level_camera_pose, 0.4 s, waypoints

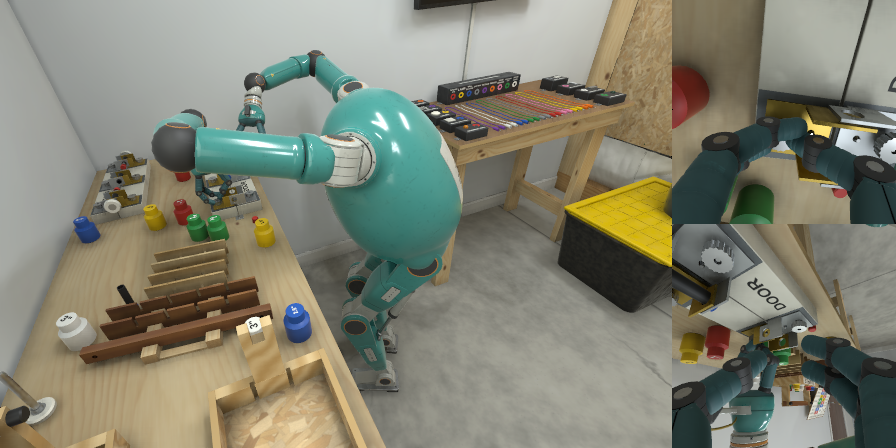R -320 440 1083, -10 71 -70, 99 1 -14, 27, tips 0 -22 145, 12 22 147, -12 22 146. L -405 522 924, 1 100 2, 89 -2 45, 0, tips 0 10 141, 12 9 137, -12 -17 146. Base. Camera 1443, -4 57 82, 100 7 0
R420610521490571430599501486027t500500500i500500500m500500500 L399630481501600502589498545000t500500500i500500500m500500500 B500500500

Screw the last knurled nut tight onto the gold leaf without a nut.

R420610521490571430599500486027 L399630481501600501590499544000t500501500i500498500m500498500
